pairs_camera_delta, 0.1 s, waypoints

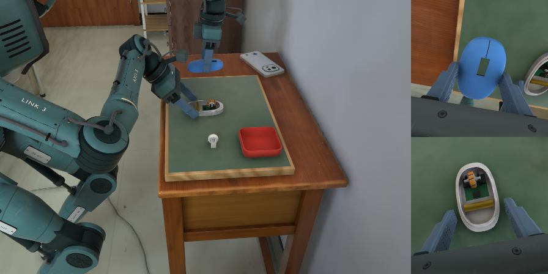R -35 -86 960, 64 57 52, 7 62 -78, 70. L 1 -215 1034, -12 78 61, 8 62 -78, 59. Base. Camera 570, 0 -78 -62

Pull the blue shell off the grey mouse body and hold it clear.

R: position x=-1 y=-4 z=-4 rotation rx=-0.1 ry=-1.4 rz=+1.7 | L: position x=-5 y=-8 z=+13 rotation rx=+0.2 ry=-0.7 rz=+0.9 grip=-12 | base forward=+1 left=-1 turn_left=+0.0
